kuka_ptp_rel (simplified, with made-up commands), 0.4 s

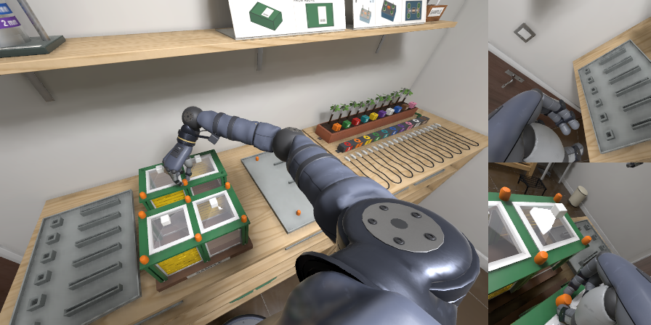R joints 70 33 -69 68 108 -83 -76, 574 -145 206, 0 2 -100, -27 96 2, 5, tips 15 32 123, 16 59 125, 7 45 63, -10 41 57, -22 42 52. L joints 63 96 -49 131 78 -69 40, 420 370 351, 0 0 -100, -100 0 0, 18, tips 15 -30 124, 24 -63 125, 6 -64 126, -10 -40 66, -22 -39 59. Torso joints 837. Base. Head -38 44. Camera 115 -51 693, 57 -45 -69, -62 -78 0

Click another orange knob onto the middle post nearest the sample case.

R: PTP_REL {A1 -0.25, A2 -0.17, A3 -0.02, A4 -0.38, A5 -0.12, A6 0.12, A7 -0.36}
R: GRIP(0.0)
R: SET_thumb({thumb_x -1.0, thumb_y -9.0, thumb_z 2.4})
R: SET_index({index_x -1.1, index_y 7.6, index_z 2.1})
R: SET_middle({middle_x 0.1, middle_y -0.2, middle_z -0.2})
R: SET_little({little_x -0.7, little_y 0.6, little_z -1.5})
L: PTP_REL {A1 -0.01, A2 -0.09, A3 0.01, A4 -0.07, A5 -0.03, A6 -0.04, A7 -0.01}
